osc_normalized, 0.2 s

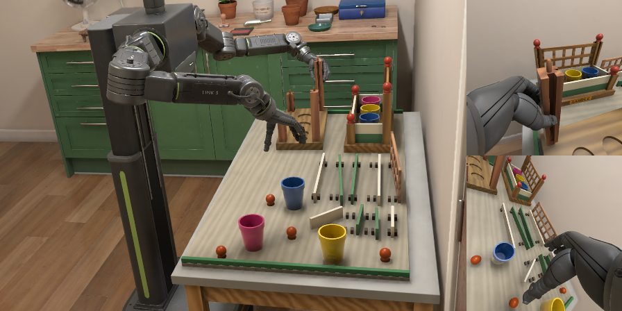R 481 -280 262, 0 0 -100, 77 64 0, 81, tips 13 -10 103, 18 89 104, 3 90 105, -11 90 102, -24 88 86. L 476 521 173, 15 -60 -78, -99 -13 -9, 21, tips 14 -20 105, 19 -53 107, 4 -53 107, -8 -34 56, -18 -33 50. Base. Camera 780 -1673 910, -27 86 -43, 96 26 -10

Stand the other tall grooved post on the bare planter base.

[0.003, 0.002, -0.001, 0.000, 0.000, 0.000, -1.00, 0.000, 0.000, 0.000, 0.000, 0.000, 0.000, 0.000, 0.000, 0.000, 0.000, 0.000, 0.000, 0.000, 0.000, 0.000, 0.000, 0.001, -0.031, 0.000, 0.000, 0.000, 0.85, -0.003, -0.033, -0.005, 0.000, 0.000, 0.000, 0.000, 0.000, 0.000, 0.000, 0.000, 0.000, 0.000, 0.000, 0.000, 0.000, 0.000, 0.000]
